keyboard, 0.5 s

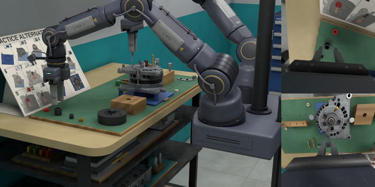R -29 349 1830, 1 100 0, -41 0 -91, 15. L -286 480 1559, 0 100 0, 28 0 96, 38. Base. Camera 547, 0 28 96, 100 -1 0

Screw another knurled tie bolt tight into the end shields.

R> f4 x15
